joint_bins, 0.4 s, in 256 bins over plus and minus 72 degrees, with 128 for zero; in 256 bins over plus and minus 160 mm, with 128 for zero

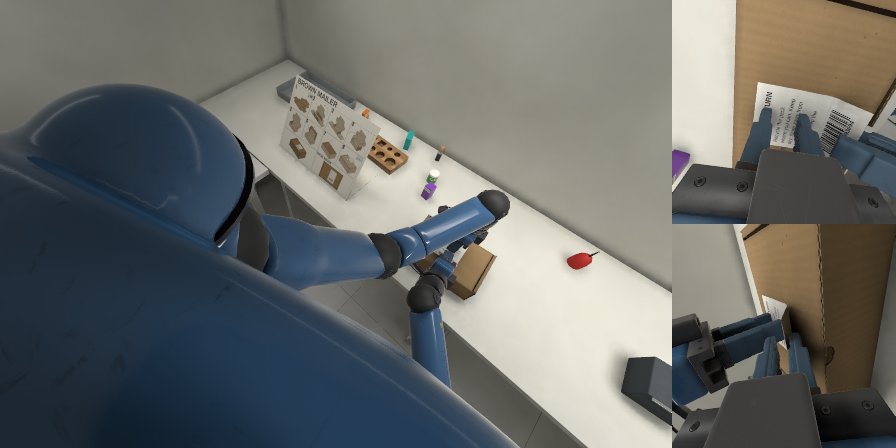R joints -39 -5 97 -47 -47 145, 530 -5 104, 88 3 -47, -47 -2 -88, 14. L joints -23 36 59 0 -95 -65, 596 -4 92, 0 0 -100, -100 -4 0, 28. Torso joints 732. Base. Camera 79 44 841, 37 33 -87, 66 -75 0

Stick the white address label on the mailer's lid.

125 125 134 128 124 128 39 127 126 132 127 129 128 76 128 128 128 128
